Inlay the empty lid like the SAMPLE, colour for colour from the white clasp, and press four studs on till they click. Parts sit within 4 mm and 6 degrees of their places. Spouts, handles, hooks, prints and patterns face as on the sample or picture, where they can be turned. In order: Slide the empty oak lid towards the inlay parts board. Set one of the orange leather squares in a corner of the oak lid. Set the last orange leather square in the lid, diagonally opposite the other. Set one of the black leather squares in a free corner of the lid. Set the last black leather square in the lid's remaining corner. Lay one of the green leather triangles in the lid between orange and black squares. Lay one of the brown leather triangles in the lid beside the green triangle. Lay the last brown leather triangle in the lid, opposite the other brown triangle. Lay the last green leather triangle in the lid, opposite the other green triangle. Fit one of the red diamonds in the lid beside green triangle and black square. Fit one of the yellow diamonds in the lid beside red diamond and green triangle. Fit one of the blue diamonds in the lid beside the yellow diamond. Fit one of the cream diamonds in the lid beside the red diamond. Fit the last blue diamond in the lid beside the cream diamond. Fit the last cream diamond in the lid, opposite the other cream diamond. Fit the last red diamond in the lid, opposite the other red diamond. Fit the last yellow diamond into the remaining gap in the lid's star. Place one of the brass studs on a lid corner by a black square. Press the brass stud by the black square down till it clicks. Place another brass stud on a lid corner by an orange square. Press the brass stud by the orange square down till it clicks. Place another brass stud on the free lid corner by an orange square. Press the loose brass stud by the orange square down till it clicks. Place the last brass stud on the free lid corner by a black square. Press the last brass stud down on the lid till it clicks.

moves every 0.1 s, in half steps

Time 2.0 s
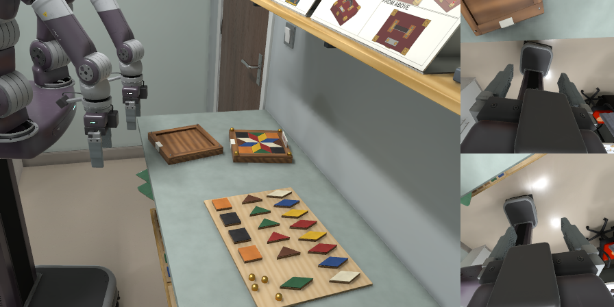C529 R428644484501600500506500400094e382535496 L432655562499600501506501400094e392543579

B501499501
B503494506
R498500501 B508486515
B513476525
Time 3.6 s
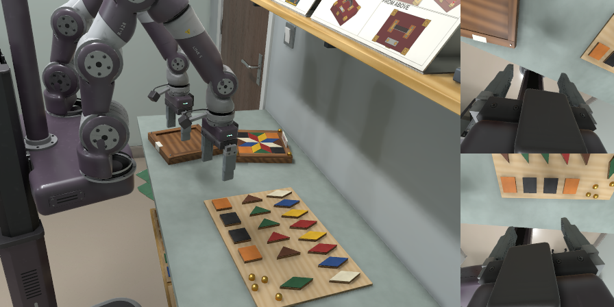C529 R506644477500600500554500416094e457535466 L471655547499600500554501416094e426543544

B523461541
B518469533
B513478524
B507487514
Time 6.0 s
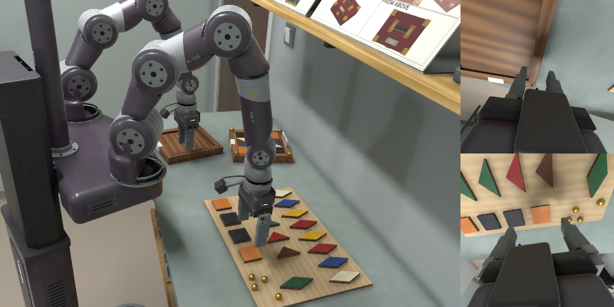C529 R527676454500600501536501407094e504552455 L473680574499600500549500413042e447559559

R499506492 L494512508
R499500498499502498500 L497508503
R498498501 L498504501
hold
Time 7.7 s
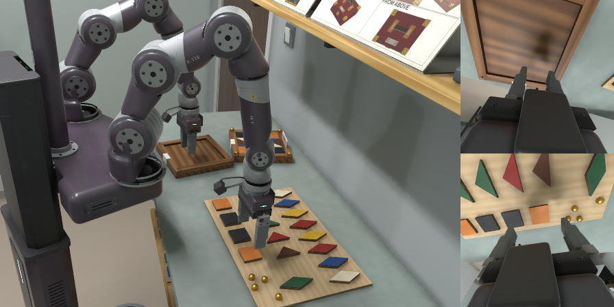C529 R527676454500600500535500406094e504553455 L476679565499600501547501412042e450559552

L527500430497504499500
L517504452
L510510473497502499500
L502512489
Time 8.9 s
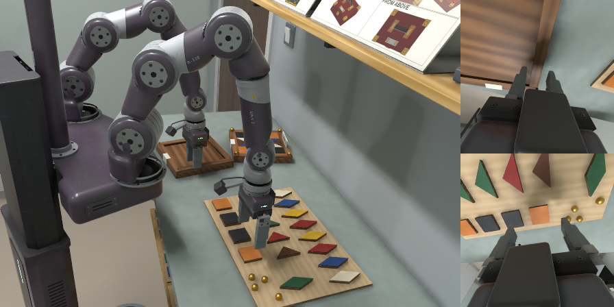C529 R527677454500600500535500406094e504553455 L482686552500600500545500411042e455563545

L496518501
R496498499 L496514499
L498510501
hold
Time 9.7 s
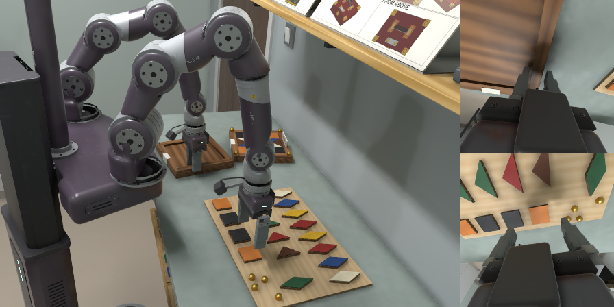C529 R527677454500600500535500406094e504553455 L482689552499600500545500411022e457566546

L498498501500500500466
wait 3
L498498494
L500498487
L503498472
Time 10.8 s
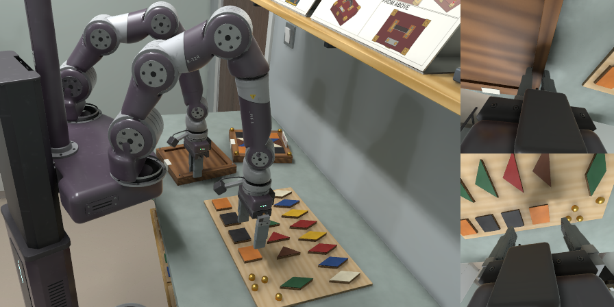C529 R527677454500600500535500406094e504553455 L484689540498600500546501411022e459567537

L522496410
L520496417
L515496432
L513496451
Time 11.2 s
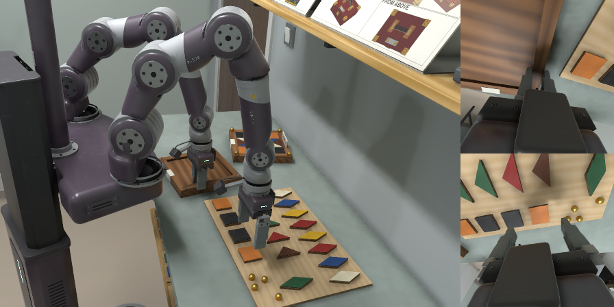C529 R527677454500600500535500406094e504553455 L489689523499600501545501411022e460568525

L506496468499502498500
L503496484
L502496493
L499496498500502500520
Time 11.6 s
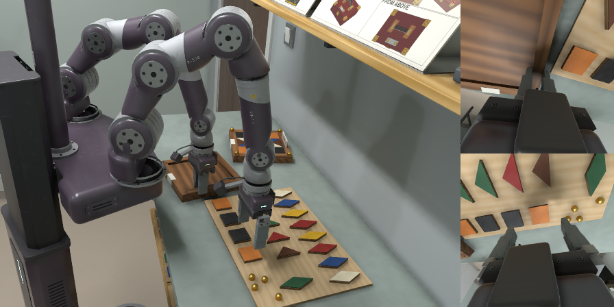C529 R527677454500600500535500406094e504553455 L490689519499600500545501411022e460568523

hold
hold
L496498501
hold
hold
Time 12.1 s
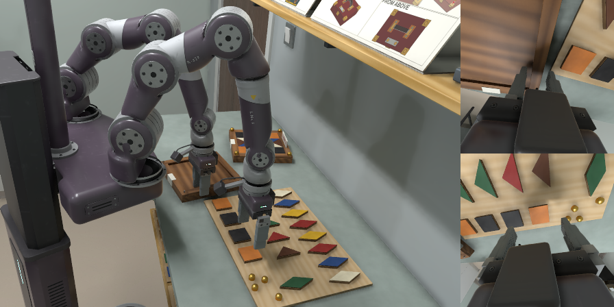C529 R527677454500600500535500406094e504553455 L490689519499600500544501410042e460568523

R499514496 L496486501
R499530492500500500464 L496472501
R499532492 L491460511499496498500
R498522494 L483456525500492500500
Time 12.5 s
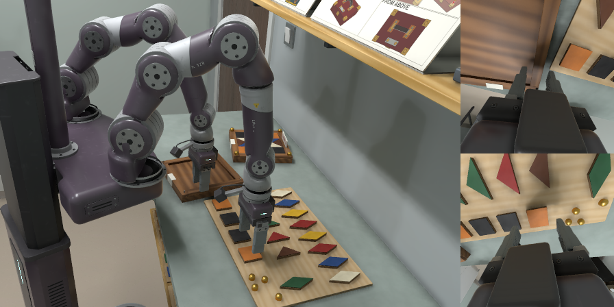C529 R527682453500600500535500406061e508557454 L490684520500600500545500411042e458564524

R497514499499500498500 L473456545500490500500
R498508501 L462456563500490500500
L455456579500490500500
L452456588502488499500
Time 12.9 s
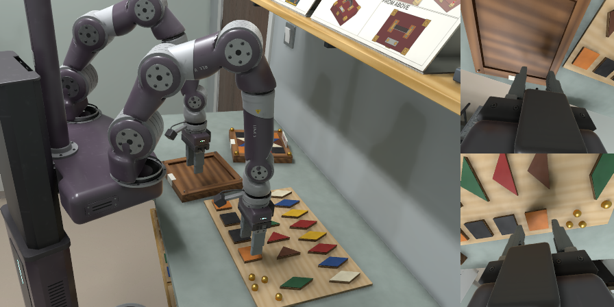C529 R527684452501600500535500406058e510559454 L483675532500600499551499414042e450555532

L449456591503488501500
L447456592501488502500
L449456591501490502500
L449458591503490501500
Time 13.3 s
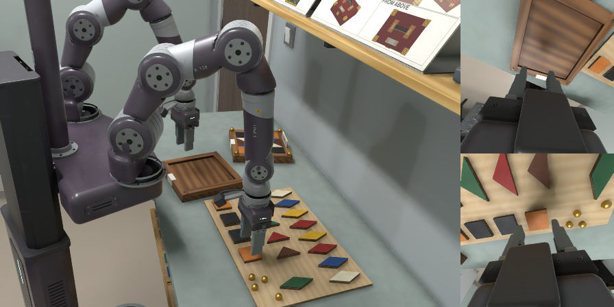C529 R527684452501600500535500406058e510559454 L473666550500600499558499419042e440548542

L447458594503488501500
L447458594503488501500
L447472592503488501500
L442488589503488501500
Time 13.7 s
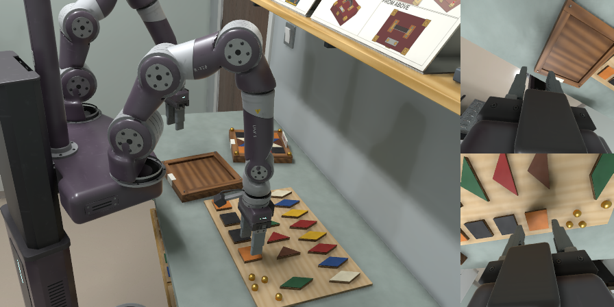C529 R527684452501600500535500406058e510559454 L463658569501600499565499424042e429543550

L437498587503488501500
L433500582503490501500
L426500576503490501500
L421500571503488501500
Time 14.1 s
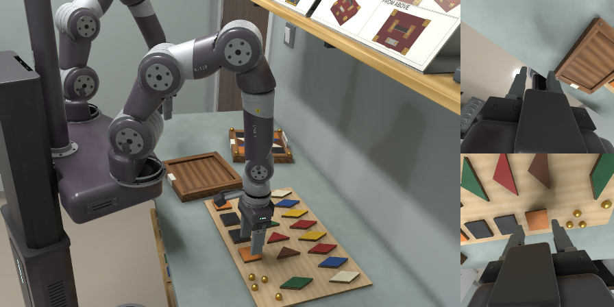C529 R527684453501600500535500406058e510559454 L450658586501600499570499429042e423543558

R497500499 L417500568501488502500
L416500564501488502500
L417500562503488501500
L421500559503488501500
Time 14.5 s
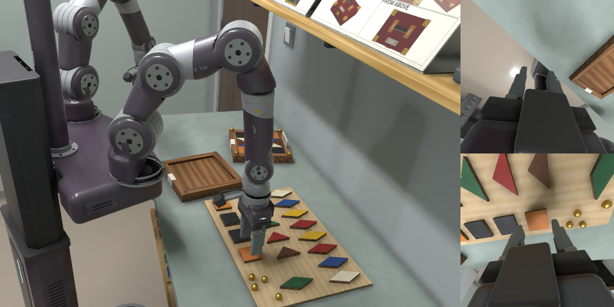C529 R527684453501600500535500406058e510559454 L433658599501600499576499435042e415543564

L432500548501490504500
L447500537501490504500
L465498527503490501500
L480498515503492501500
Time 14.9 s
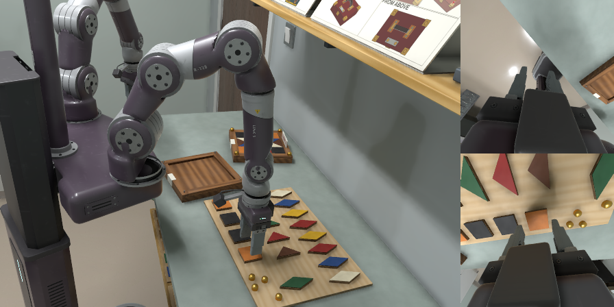C529 R527684453501600500535500406058e510559454 L422658607501600500581499441042e410544569

L489498506
L496500501500498500500
hold
hold
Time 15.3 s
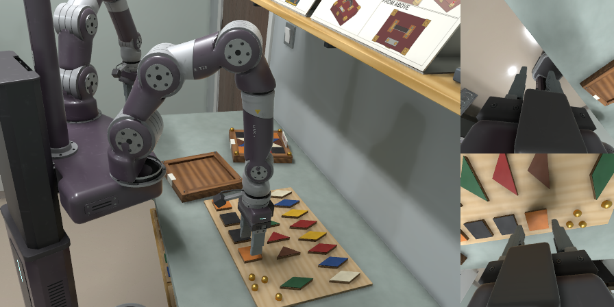C529 R527684452501600500535500406058e510559454 L421658608501600500582499443042e409544569

hold
R497502499500502500500
R497508499 L497498499
R498510501
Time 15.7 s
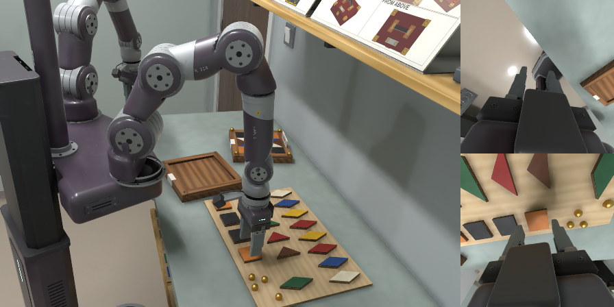C529 R527685453501600500534500406058e510560454 L421658608500600500582500443042e409544569

R500510500
R499510498
R499510498
R497510499
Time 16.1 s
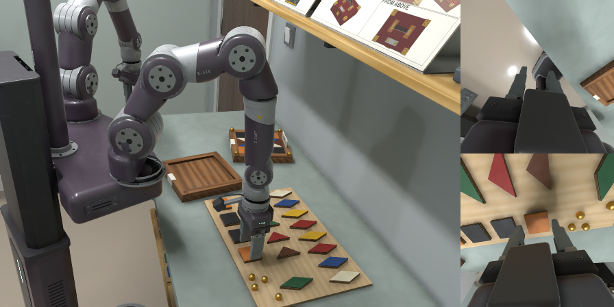C529 R527688453501600500534500406058e512562453 L421658608500600500582500443042e409544569

R498510501
R500510500
R499510498
R497510499
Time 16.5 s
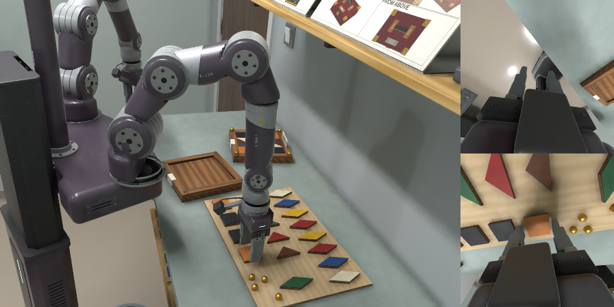C529 R527690453501600500534500406058e514564453 L421658608500600500582500443042e409544569

R497510499
R498506501
hold
hold
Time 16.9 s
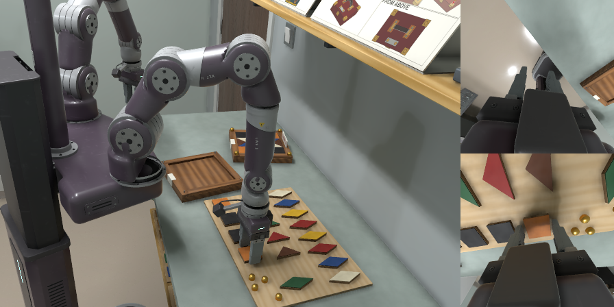C529 R527692453501600500534500406058e515565453 L421658608500600500582500443042e409544569

R499498498500500500487
hold
hold
hold
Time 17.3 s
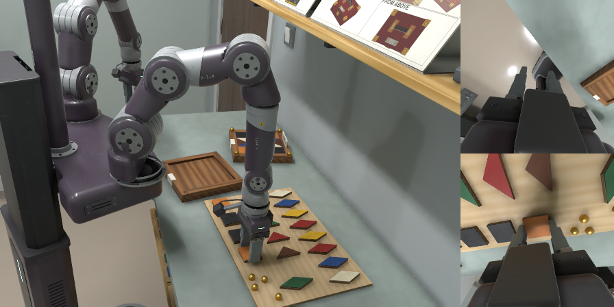C529 R527691453501600500534500406049e514565453 L421658608500600500582500443042e409544569

hold
R497500499500500500495
hold
hold
R497490499
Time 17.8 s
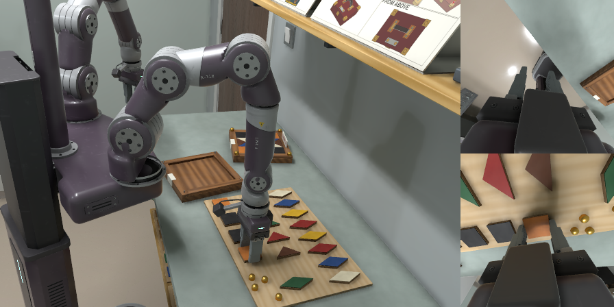C529 R527691453501600500534500406049e514565453 L421658608500600500582500443042e409544569

R498476501
R500466513
R500460530500498500500
R498466537
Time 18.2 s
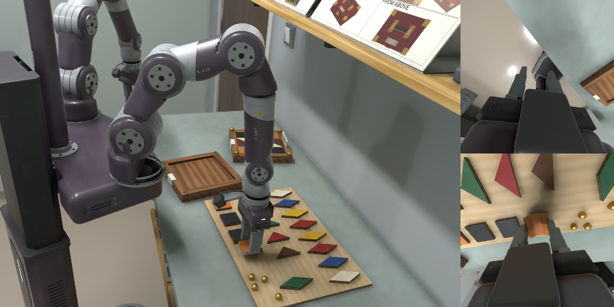C529 R527685455501600500535500406044e511560456 L421658608500600500582500443042e409544569

R497482522
hold
hold
hold
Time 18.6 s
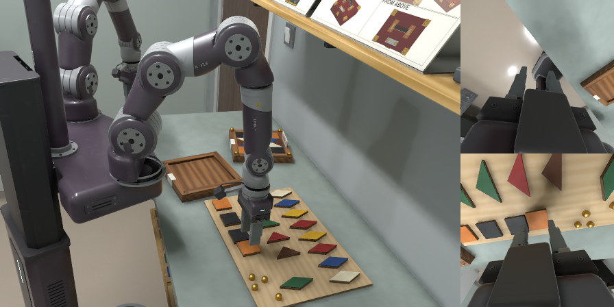C529 R527683458501600500535500406044e509558458 L421658608500600500582500443042e409544569

R497498499500500500514
hold
hold
hold
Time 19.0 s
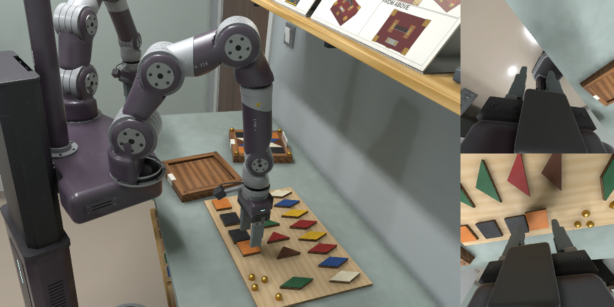C529 R527683458501600500535499406058e509558458 L421658608500600500582500443042e409544569

hold
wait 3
R499500498500510500500
R499500498500522500500
R497498499500532500500
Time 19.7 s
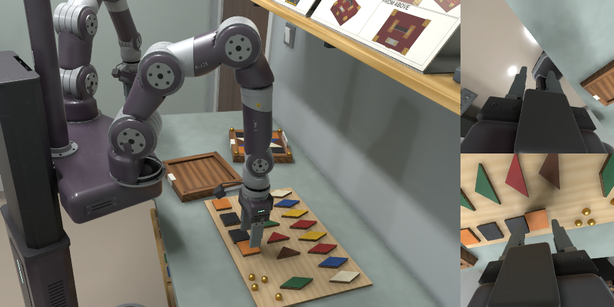C529 R527683458500600500528500404058e509558458 L421658608500600500582500443042e409544569

R498498501499536498500
R498498501499538498500
R499498498500538500500
R499498498500538500500
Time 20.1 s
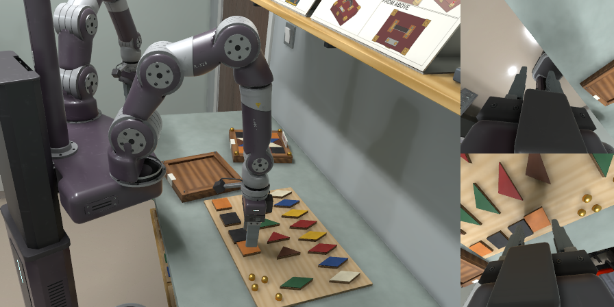C529 R527683459501600499501499400058e509558458 L421658608500600500582500443042e409544569

R497500499500538500500
R497500499502538499500
R497498499502538499500
R497498499500536500500
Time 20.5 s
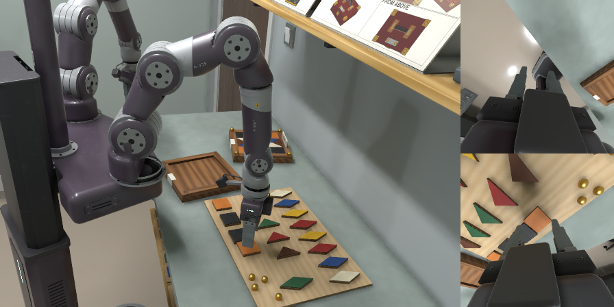C529 R527683458501600500474500404058e509558458 L421658608500600500582500443042e409544569

R497498499500536500500
R497500499500538500500
R497500499500538500500
R497498499500538500500
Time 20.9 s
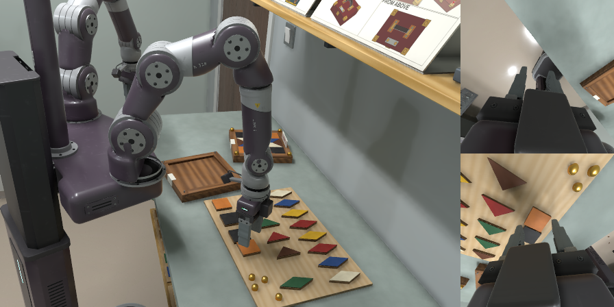C529 R527683458501600500449500414058e509558458 L421658608500600500582500443042e409544569

R499498498500538500500
R499498498500538500500
R499498498501536497500
R498498501501538497500
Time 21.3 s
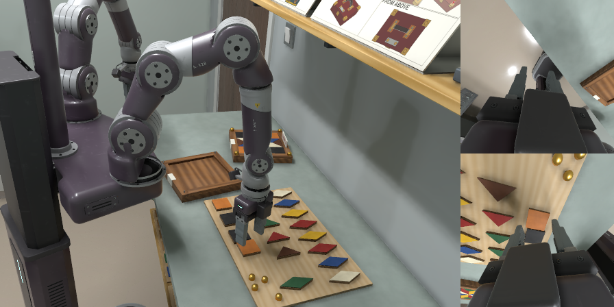C529 R527683458501600500427501431058e508558458 L421658608500600500582500443042e409544569

R497500499500538500500
R497504499500538500500
R499508498500536500500
R500512500500530500500
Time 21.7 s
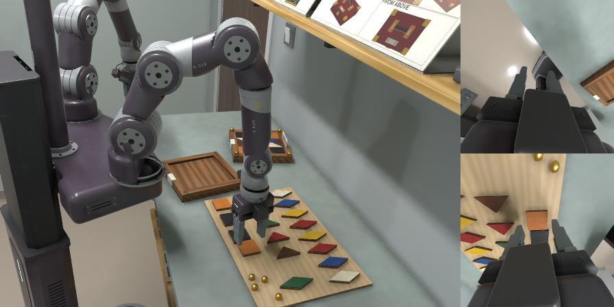C529 R527684458501600500411501454058e509559458 L421658608500600500582500443042e409544569

R498516501500524500500
R497516499502514499500
R497510499
R499504498500500500500
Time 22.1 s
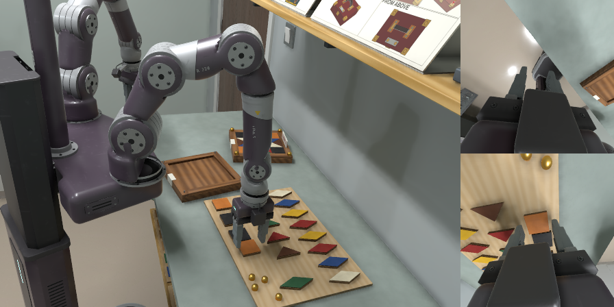C529 R527687458501600500407501465058e511562458 L421658608500600500582500443042e409544569

hold
hold
hold
R497500499
R498506501
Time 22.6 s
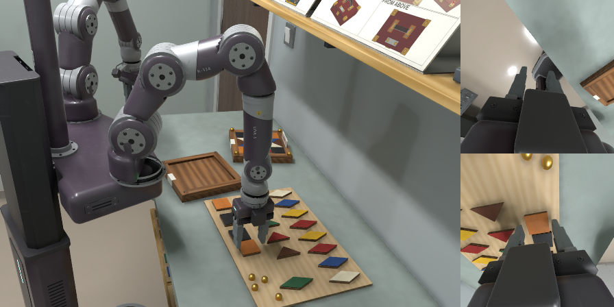C529 R527688458501600500407501464058e511562458 L421658608500600500582500443042e409544569

R498510501
R500510500
R499510498499498498500
R497510499
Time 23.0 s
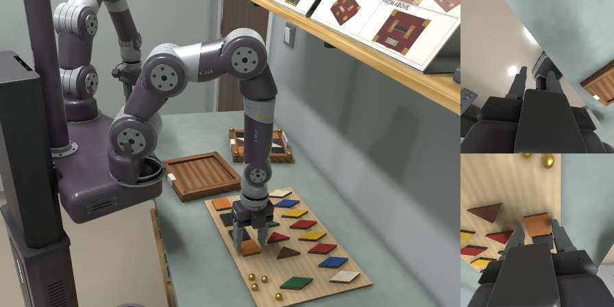C529 R527690458501600500407501464058e513564458 L421658608500600500582500443042e409544569

R497508499500500500500
R499506498
R499504498
hold
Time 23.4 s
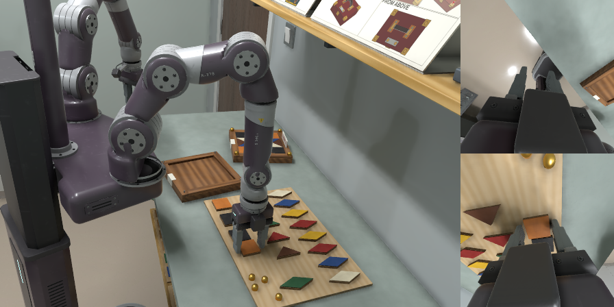C529 R527692458501600500407501464058e514565458 L421658608500600500582500443042e409544569

hold
R498498501500500500487
hold
hold
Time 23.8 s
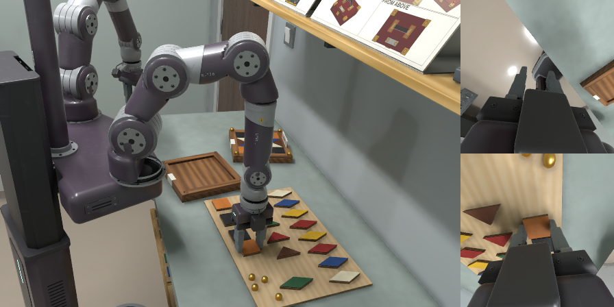C529 R527692459501600500407501464049e514565458 L421658608500600500582500443042e409544569

hold
R497500499500500500495
R497500499500500500504
hold
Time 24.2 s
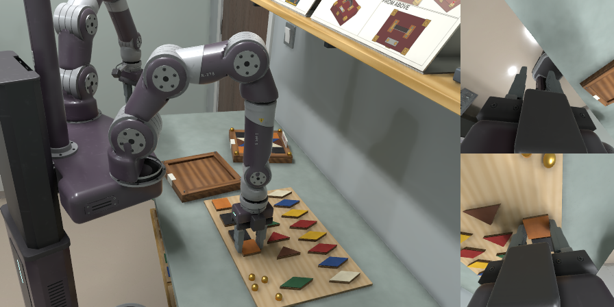C529 R527692459501600500407501464049e514565458 L421658608500600500582500443042e409544569

hold
R497488499
R498476501500498500500
R503464509502490499500
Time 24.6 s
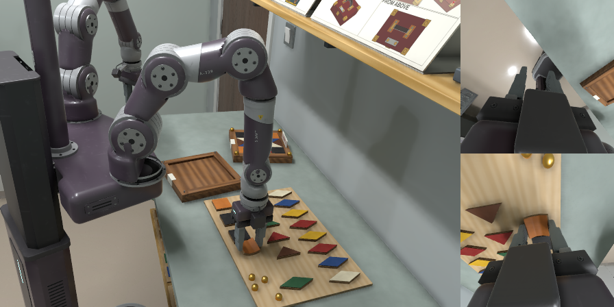C529 R527689459501600500407501463043e512563458 L421658608500600500582500443042e409544569

R508460525502480499500
R508466531500478500500
R503482520
R500494506500496500500
